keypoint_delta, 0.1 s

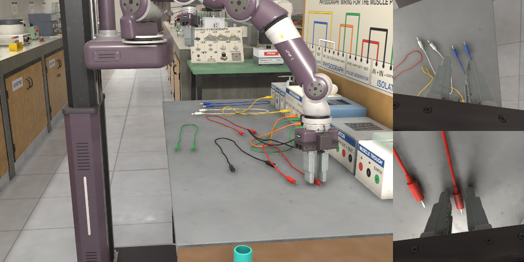R 293 420 1040, 2 100 -9, 96 1 27, 24. L -32 169 1971, 0 98 -19, 34 17 92, 24. Base. Camera 1217, 0 28 96, 100 1 0

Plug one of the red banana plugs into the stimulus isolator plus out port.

R499501500525500506478500493 L500500500 B500500500
